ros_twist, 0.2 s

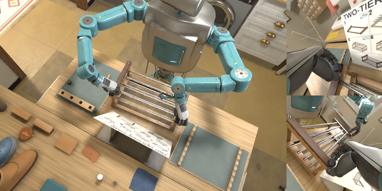R 511 -200 203, -1 0 -100, -16 99 0, 37, tips 15 21 124, 24 73 125, 7 73 125. L 512 200 205, 1 -1 -100, -65 -76 0, 37, tips 15 -21 124, 24 -73 126, 7 -72 125. Base. Camera 950 121 1271, -41 -12 -90, -39 92 5

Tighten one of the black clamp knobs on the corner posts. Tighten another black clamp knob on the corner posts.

right_twist: {linear: {x: 0.000, y: 0.001, z: -0.002}, angular: {x: 0.04, y: 0.00, z: 1.78}}
right_gripper: {position: 0.037}
right_thumb: {thumb_x: 0.000, thumb_y: 0.000, thumb_z: 0.000}
right_index: {index_x: 0.000, index_y: 0.000, index_z: 0.000}
right_middle: {middle_x: 0.000, middle_y: 0.000, middle_z: 0.000}
left_twist: {linear: {x: -0.003, y: -0.003, z: 0.002}, angular: {x: -0.02, y: 0.00, z: 1.77}}
left_gripper: {position: 0.037}
left_thumb: {thumb_x: 0.000, thumb_y: 0.000, thumb_z: 0.000}
left_index: {index_x: 0.000, index_y: 0.000, index_z: 0.000}
left_middle: {middle_x: 0.000, middle_y: 0.000, middle_z: 0.000}
cmd_vel: {linear: {x: 0.000, y: 0.000}, angular: {z: 0.00}}
